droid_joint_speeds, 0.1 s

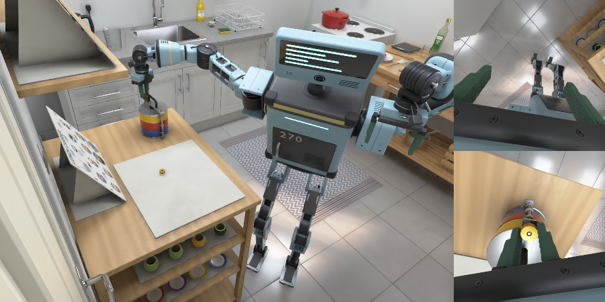R joints 90 122 -77 65 -76 89 37, 66 -818 173, 0 0 -100, -100 5 0, 24. L joints 18 140 40 105 147 -97 40, 341 267 434, 0 0 -100, 0 -100 0, 110. Torso joints 439. Base. Camera 1235 118 970, -73 -29 -62, -41 91 6

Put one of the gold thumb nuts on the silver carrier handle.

[-0.05, 0.03, -0.04, 0.07, 0.03, -0.09, 2.10, 1.00, -0.02, -0.01, -0.01, 0.03, -0.01, 0.03, 0.00, 0.00, 0.009, 0.000, 0.000, 0.00]
